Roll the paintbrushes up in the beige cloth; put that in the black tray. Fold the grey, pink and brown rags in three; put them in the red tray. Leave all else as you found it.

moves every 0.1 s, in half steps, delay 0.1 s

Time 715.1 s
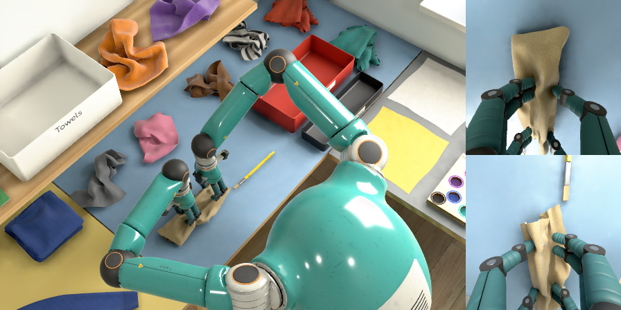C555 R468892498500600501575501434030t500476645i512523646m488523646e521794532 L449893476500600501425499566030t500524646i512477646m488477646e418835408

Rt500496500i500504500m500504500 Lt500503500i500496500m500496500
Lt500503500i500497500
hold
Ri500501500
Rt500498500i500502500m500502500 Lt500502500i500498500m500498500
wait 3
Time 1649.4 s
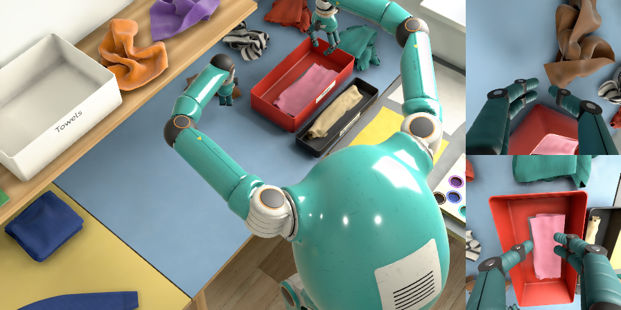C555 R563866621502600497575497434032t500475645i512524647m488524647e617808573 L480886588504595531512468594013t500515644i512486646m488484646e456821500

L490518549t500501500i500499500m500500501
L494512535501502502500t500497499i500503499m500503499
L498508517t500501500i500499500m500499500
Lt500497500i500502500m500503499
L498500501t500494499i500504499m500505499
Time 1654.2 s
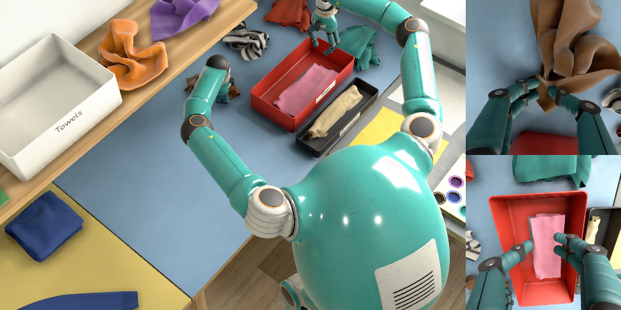C555 R563866621502600497575497434032t500475645i512524647m488524647e617808573 L479897597505595532515467593012t500515645i512486646m488486647e463829505

L495502487m500498501
L495504478
L494504476499498498500
L496502475m500497501
L496504475500498500500
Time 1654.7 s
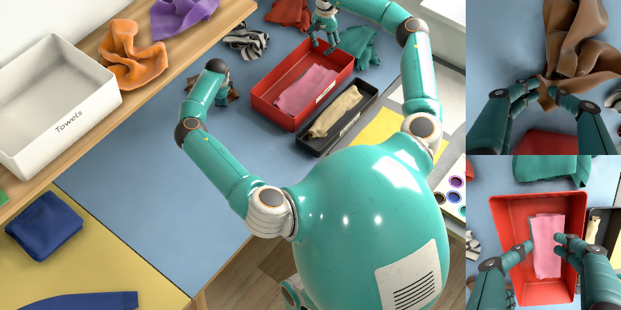C555 R563866621502600497575497434032t500475645i512524647m488524647e617808573 L478897592505595532513467594011t500515645i512487646m488487647e458827502

L496504475i500497501
L496504475m500496501
L495504473
L495502473499498498500
L496504475i500497501
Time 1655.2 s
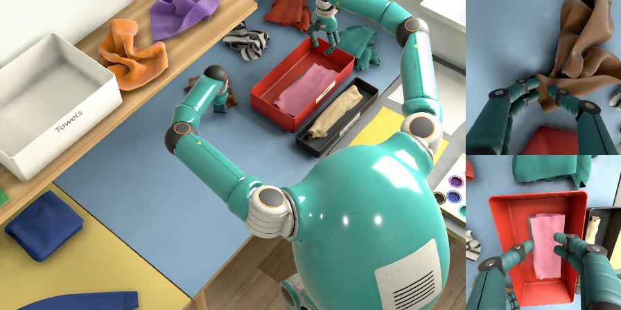C555 R563866621502600497575497434032t500475645i512524647m488524647e617808573 L476897585505594533512467594012t500515645i512486647m488486646e452826496

L494504476498498501500m500496501
L496504475498498501500
L495504473i500496501
L495504473500498500500
L493504474
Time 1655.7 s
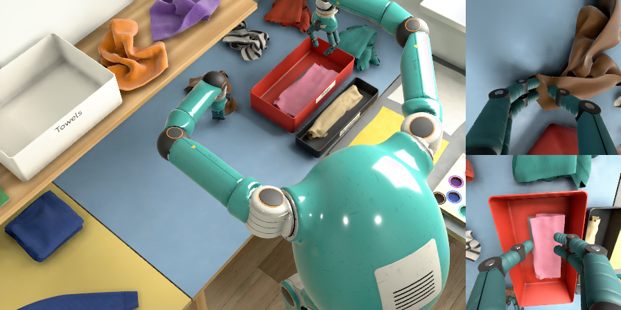C555 R563866621502600497575497434032t500475645i512524647m488524647e617808573 L475897579504594533510467594012t500515645i512486646m488486646e447825491

L496504475500498500500
L496504475
L496504475499498498500
L496504475
L496504475498498501500
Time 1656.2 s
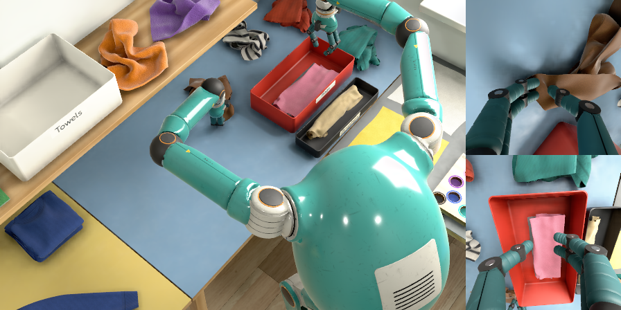C555 R563866621502600497575497434032t500475645i512524647m488524647e617808573 L474897572504594533509467594012t500515645i512486646m488486646e443824486

L495504473498498501500
L493504474m500496502
L493504474500498500500i500496502
L496504475
L496504475
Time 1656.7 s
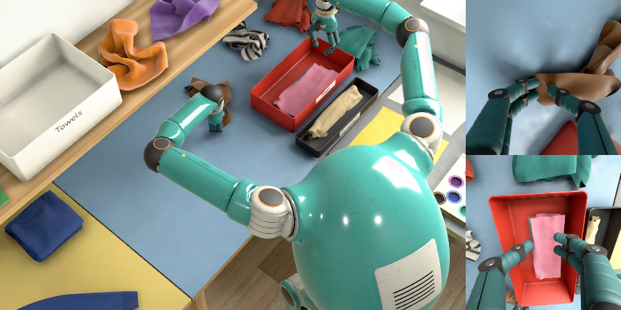C555 R563866621502600497575497434032t500475645i512524647m488524647e617808573 L473897565502594533507467594012t500515645i512486647m488486647e440822481

L495504473499498498500
L495504473
L495504478498498501500m500496501
hold
L500506496
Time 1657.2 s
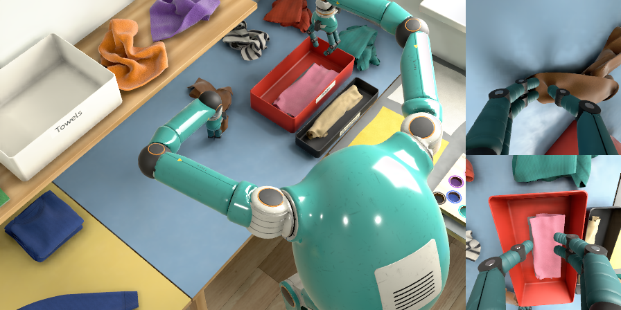C555 R563866621502600497575497434032t500475645i512524647m488524647e617808573 L472897560502594533506467594012t500515645i512486647m488486647e438821477

hold
Li500496501
hold
hold
L499504498
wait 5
L500504496
L500504484500498500500i500496500
L499504473
L499504469499496498500
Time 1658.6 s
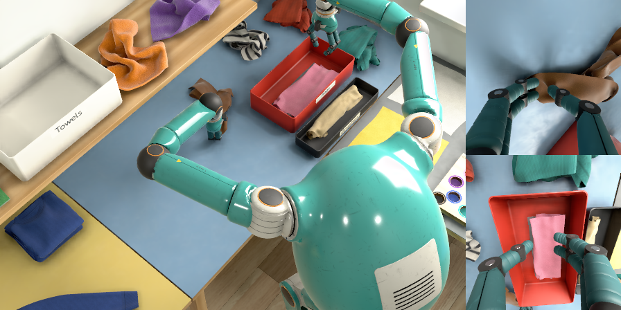C555 R563866621502600497575497434032t500475645i512524647m488524647e617808573 L472897557502594533506467594013t500515645i512485646m488486647e436821475

L502504470m500497501
L502504470500498500500t500498500i500501500m500501500
L499504469500496500500t500495498i500504499m500505498
L499502469t500494498i500505499m500505498
L500502470500498500500m500503499
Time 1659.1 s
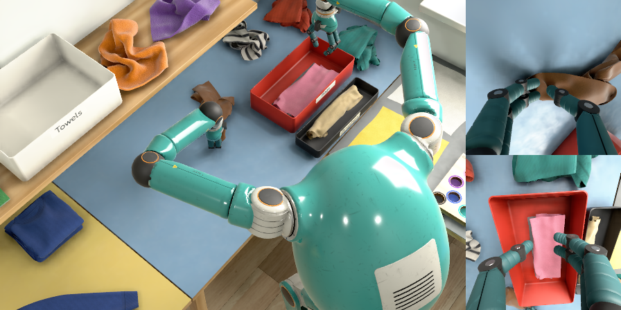C555 R563866621502600497575497434032t500475645i512524647m488524647e617808573 L472897549501594533502467594005t500511644i512488645m488490645e434820469

L500502470500498500500t500499500i500501500m500501500
L502502470500496500500t500501501i500499501m500499501
L502502470t500502501i500498501
L500502470500496500500t500505502i500496502m500495502
L500504470i500495502m500496501
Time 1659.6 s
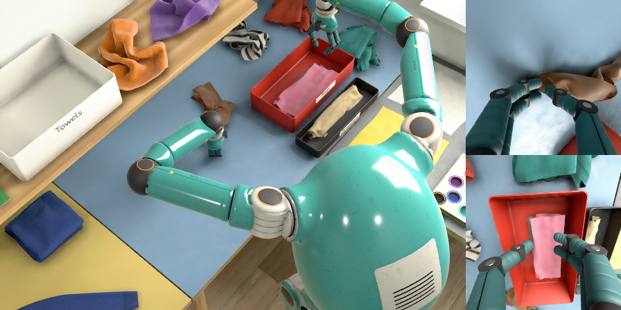C555 R563866621502600497575497434032t500475645i512524647m488524647e617808573 L472898541500594533499467594005t500512644i512490645m488489646e432820463

L500506470497498499500i500494502
L502506470497498499500i500494502m500496501
L501504468500496500500i500493503m500495501
L501504468500496500500i500492503m500495502
L499504469i500491503m500495502
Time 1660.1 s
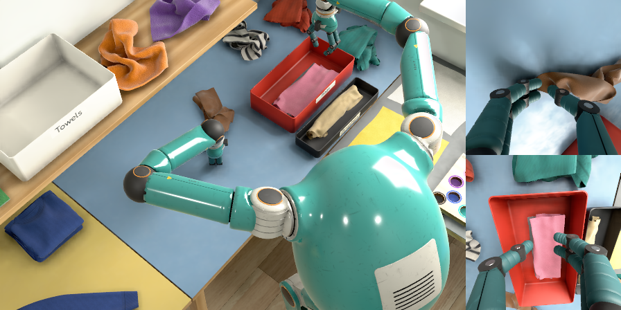C555 R563866621502600497575497434032t500475645i512524647m488524647e617808573 L472898533499594533497467594009t500515646i512489645m488488646e430819457

L499506469497496499500i500491503m500495502
L501506468i500491503m500495502
L500506466498496501500i500490503m500494502
L500504466
L501504468499498498500i500489504
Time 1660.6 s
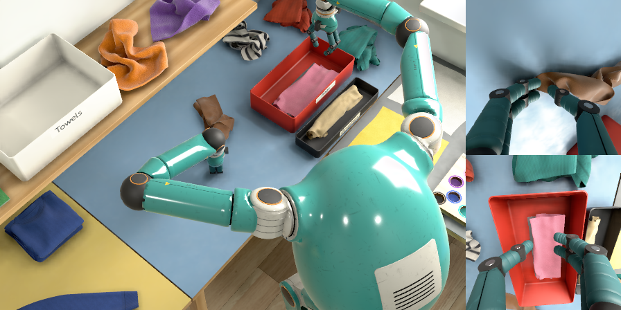C555 R563866621502600497575497434032t500475645i512524647m488524647e617808573 L472897525498594533494467594011t500515646i512487646m488487646e429818450

L499506469499496498500m500494502
L499506469
L500504466498496501500i500490503
L500504466
L501506468499498498500i500490503
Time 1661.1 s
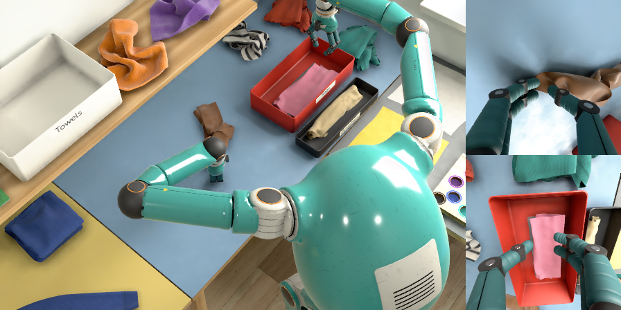C555 R563866621502600497575497434032t500475645i512524647m488524647e617808573 L472897517497594533492467594012t500515646i512486647m488485647e429816444

L499506469499496498500
L500504470m500497501
L499504482
hold
hold
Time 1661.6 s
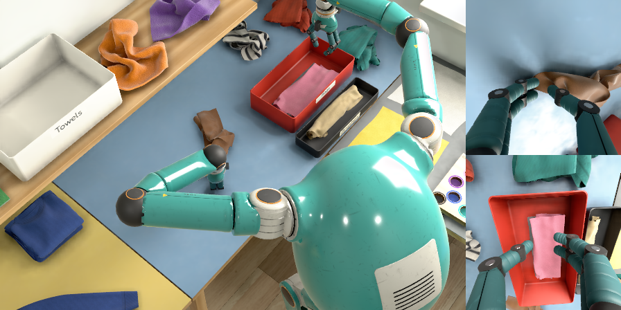C555 R563866621502600497575497434032t500475645i512524647m488524647e617808573 L472897511497594533490467594013t500515646i512485647m488484647e429815439

Lm500499501
hold
Lm500499500
Lm500499500
hold
L500500500t500501500i500491502
L500498500m500499500
L500498500m500501500
L498492501497500499500t500503500i500490501m500498499
L498486505493500499500t500501500i500494501m500501499
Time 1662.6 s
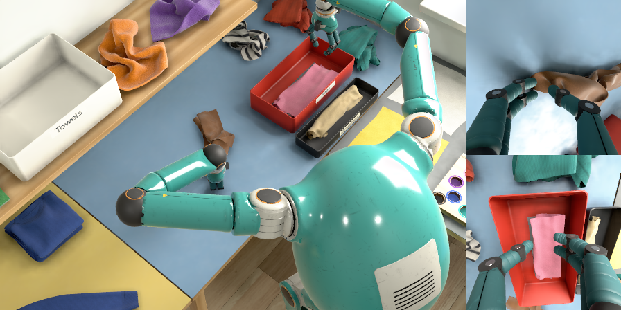C555 R563866621502600497575497434032t500475645i512524647m488524647e617808573 L472896511497595532490468594018t500516646i512479648m488484647e429815439

L499482510486500499500t500506500i500493500m500495500
L500484512481500499500t500502500i500504499m500499500
L498486513478500498500t500507500i500501498m500493500
L498486513476500497500t500502500i500505499m500498500
L498486513476500497500t500507500i500497499m500493500
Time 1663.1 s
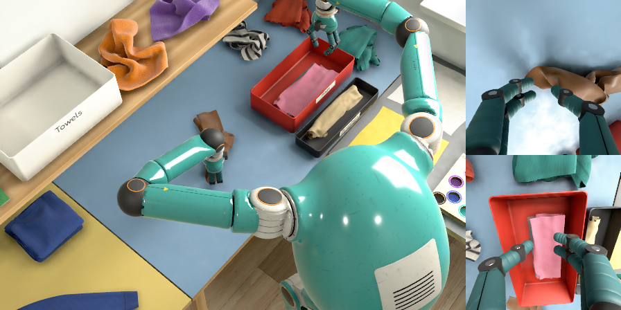C555 R563866621502600497575497434032t500475645i512524647m488524647e617808573 L471891514498599515489485598028t500523646i512477647m488479647e429814447

L499488514476500497500t500502500i500500499m500498500
L500490512478500498500t500505500i500495500m500494500
L500492509483500498500i500496500
L498494505490500499500t500503500
hold
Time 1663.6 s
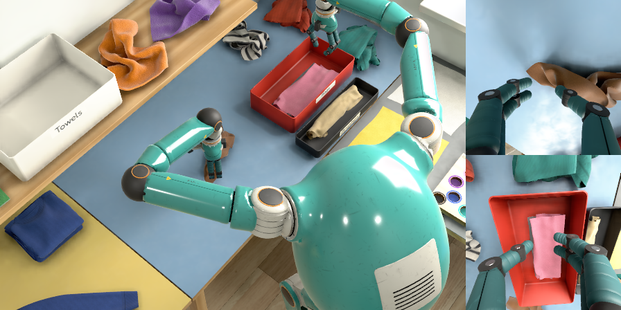C555 R563866621502600497575497434032t500475645i512524647m488524647e617808573 L471889516501600498489502599038t500528646i512473647m488473647e431814456

L500500500
hold
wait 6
L498500501500494500500
L496500500500486500500
L493500499500478500500
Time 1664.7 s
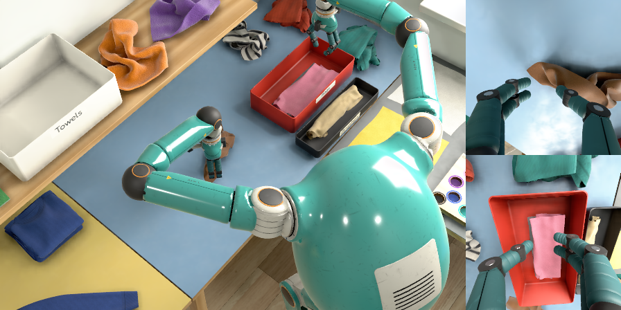C555 R563866621502600497575497434032t500475645i512524647m488524647e617808573 L471889516501600498486502599039t500529646i512472647m488472647e431814456

L491498500501472502500
L489498501501470502500
L489498501500470500500e499494494
L489500501502470499500e501494493
L491502500502470499500e501492493
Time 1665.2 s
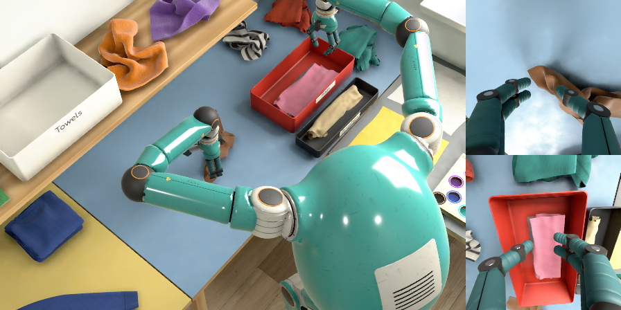C555 R563866621502600497575497434032t500475645i512524647m488524647e617807573 L468888516501600498461502592039t500529646i512472647m488472647e430813455

L491504500500470500500e498502496
L489504501500470500500e500502496
L489508501500470500500
L491512500500470500500
L492512502500474500500
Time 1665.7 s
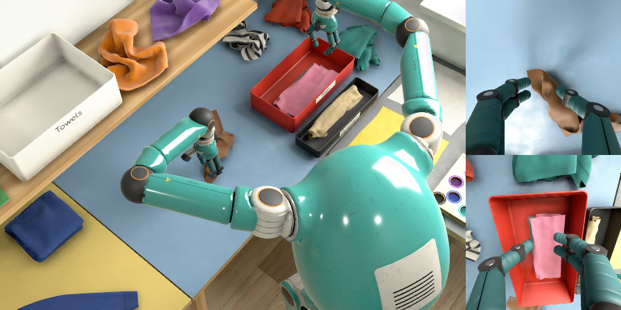C555 R563866621502600497575497434032t500475645i512524647m488524647e617808573 L466890516501600499437502577039t500529646i512472647m488472647e430814454

L492516502500480500500
L496520500500488500500
L498522501500494500500
L500518500
L500514500
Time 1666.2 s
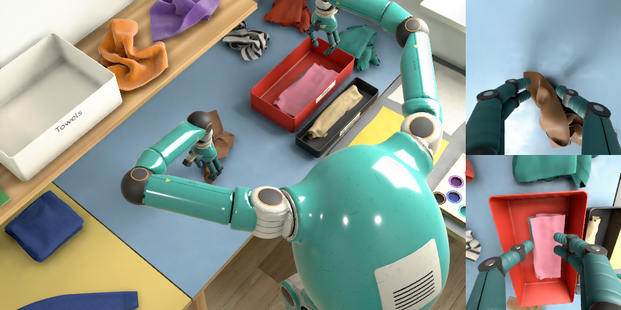C555 R563866621502600497575497434032t500475645i512524647m488524647e617808573 L465895517501600499427502568039t500529646i512472647m488472647e430816454

hold
hold
L500500500
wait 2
L500502500
L500504500
L500506500
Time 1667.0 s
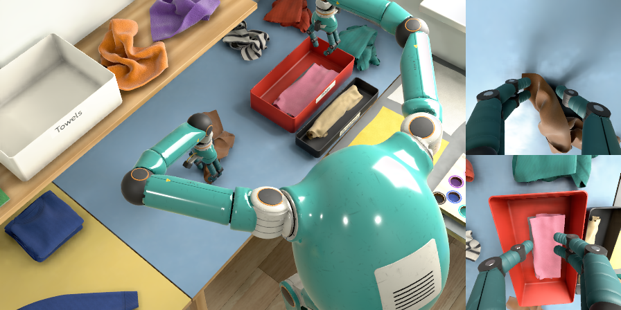C555 R563866621502600497575497434032t500475645i512524647m488524647e617808573 L465896517501600499427501568039t500529646i512472647m488472647e430816454

L500508500
L500508500
L500508500
L500500500
hold
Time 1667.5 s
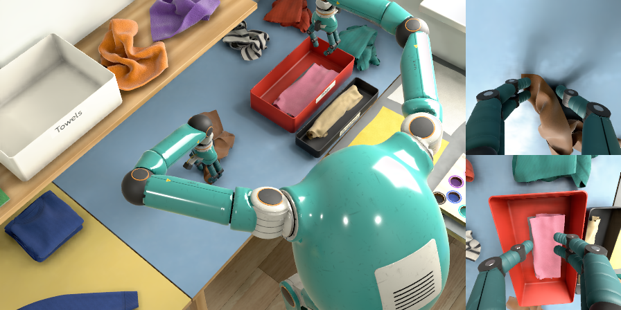C555 R563866621502600497575497434032t500475645i512524647m488524647e617808573 L465898516501600499427502568039t500529646i512473646m488472646e430817455

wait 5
L500502500
L500504500
L500506500
Li500499500
hold
Li500499501
hold
Li500499501m500499501
hold
hold
hold
Li500498501
hold
hold
hold
Lt500499500i500501500m500501500
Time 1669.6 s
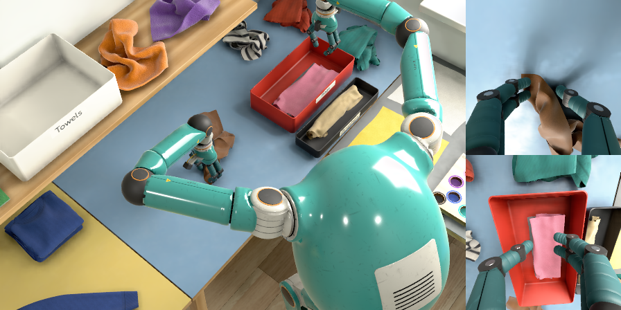C555 R563866621502600497575497434032t500475645i512524647m488524647e617808573 L465898517501600499427502568038t500528646i512473646m488473647e430817455

hold
L500504500t500498500
Lt500494498i500504499m500504499
L498504501t500499500i500501500m500501500
Lt500496499i500503500m500503500
Lt500494498i500505499m500506499
Lt500490497i500508498m500508498
L498504501500500500500t500491497i500508498m500508498
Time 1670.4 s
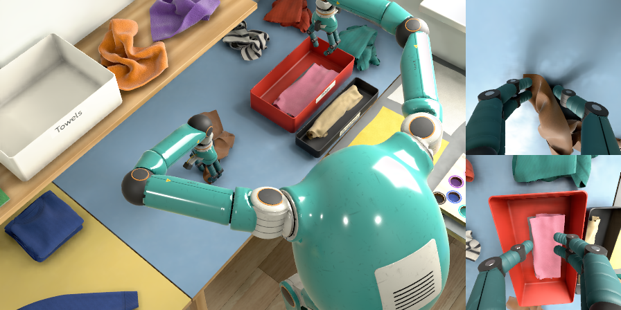C555 R563866621502600497575497434032t500475645i512524647m488524647e617808573 L465898517501600499427502568027t500521644i512477646m488477646e430817455

L500504500t500494499i500506499m500506499
Lt500496500i500504500m500504500
Lt500497500i500504500m500504500
L498504501t500497500i500504500m500504500
Lt500497500i500504500m500504500
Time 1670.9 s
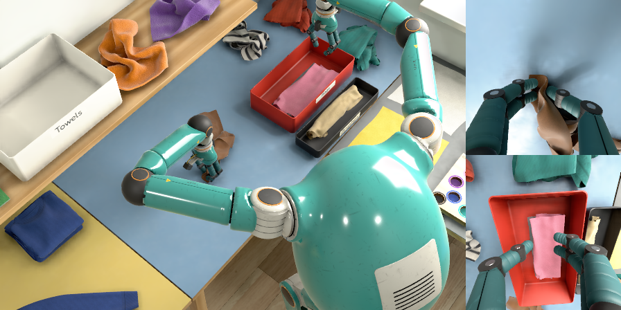C555 R563866621502600497575497434032t500475645i512524647m488524647e617808573 L465898516501600499427502568011t500513642i512485644m488485644e430817455

Lt500497500
Li500503500m500503500
L498504501499500498500t500498500m500503500
Lm500502500
Lt500498500i500502500m500502500
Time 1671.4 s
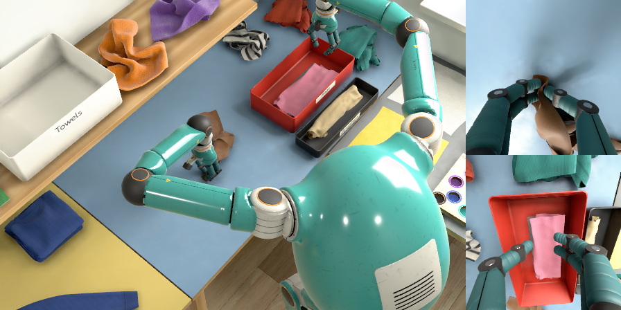C555 R563866621502600497575497434032t500475645i512524647m488524647e617808573 L465898517502600498427503568003t500509642i512489644m488489644e430817455

hold
Lt500497499i500503500m500503500
Lt500496499i500503500m500504500
hold
Lt500496499i500503500
Lt500495498m500504499
Li500504499
Lm500505499
L500504500497500499500
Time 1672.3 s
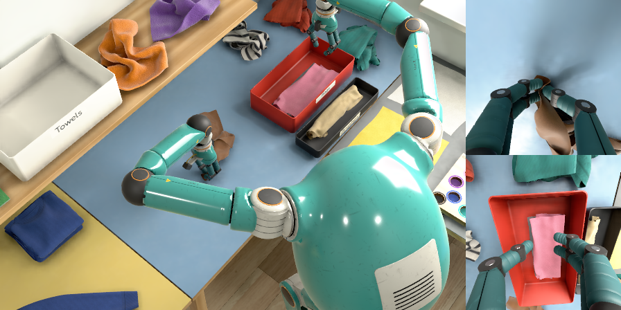C555 R563866621502600497575497434032t500475645i512524647m488524647e617808573 L465898517502600498427503568000t500506642i512491644m488491644e430817455

hold
Lt500496499
hold
hold
Li500504499m500504499
Lt500496498
hold
Lt500495498
hold
hold
Li500505499
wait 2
Lm500505498
hold
L500500500
R499500498 L500490500
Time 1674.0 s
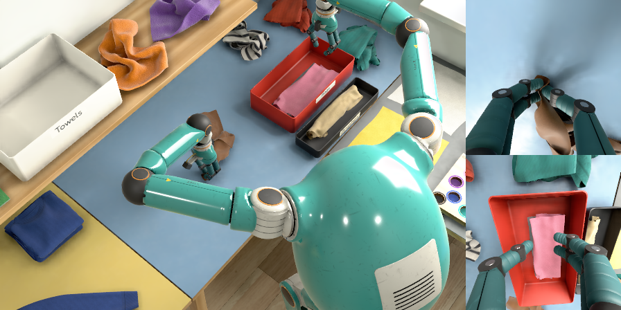C555 R563866621502600497575497434032t500475645i512524647m488524647e617808573 L465898517503600497427504568000t500506643i512492645m488492645e430817455

R499498494 L501478502
R500494488500502500500 L505464504502500499500t500495498
R503492485 L508456507
R504492477500504500500 L511452508500502500500i500505498
R503492476500504500500 L513454511
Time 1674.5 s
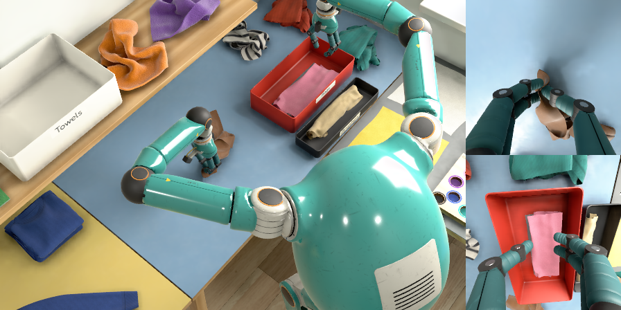C555 R564864617502600497574497433032t500475645i512524647m488524647e620806572 L466889518503600498427504569000t500506643i512492645m488493645e430814455

R503490476500504500500 L514456513500504500500
R503490473500506500500 L513456511500504500500
R503492473499506498500 L511454512
R503492473499506498500 L513454511500502500500
R502492474 L514456513500504500500
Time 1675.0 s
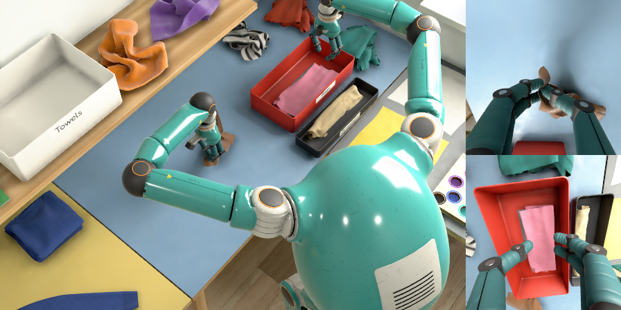C555 R564862610503600498571496429032t500475645i512524647m488524647e625804571 L469876521503600498429503570000t500506643i512492645m488493645e432810458

R502490474500504500500 L516456512500504500500e509478516
R502492474500506500500 L516456512500504500500
R502494474500506500500 L516456512500504500500
R502494474498506501500 L517456511500506500500
R499494473498506501500 L519458510501506502500
